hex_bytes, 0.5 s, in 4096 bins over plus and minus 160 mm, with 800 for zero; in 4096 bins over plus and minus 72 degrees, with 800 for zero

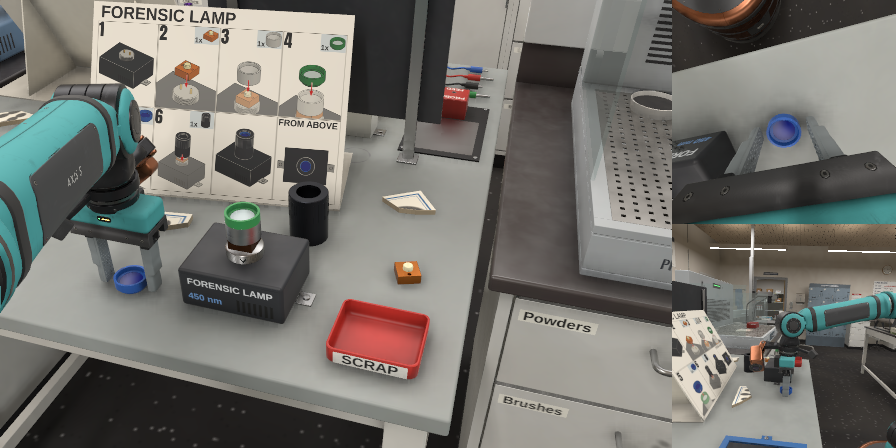R -265 543 649, 0 100 0, -96 0 27, 60. Camera 561, 1 57 82, 100 -2 0

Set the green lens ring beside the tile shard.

7E77BC5E0800800800742
